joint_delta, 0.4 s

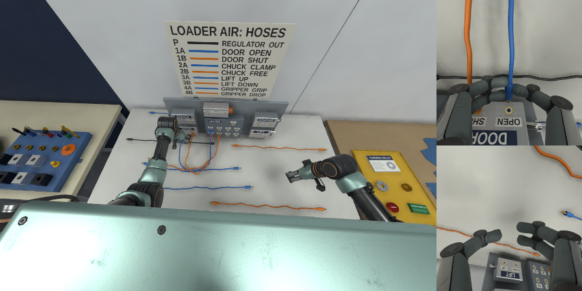R joints -22 46 121 43 -75 -97, 370 -341 125, 23 12 -97, -48 88 0, 22, tips 0 -20 129, 12 19 130, -12 19 130. L joints 17 1 75 2 -79 -93, 566 245 49, 24 -1 -97, 5 100 0, 7, tips 0 13 129, 12 -9 131, -12 -13 131. Torso joints 862. Base. Camera 120 2 787, 50 3 -87, 6 -100 0

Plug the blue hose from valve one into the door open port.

R500500500500500500501t500500500i500500500m500500500 L506500493500501503493t500486491i500513493m500513493 B500500500
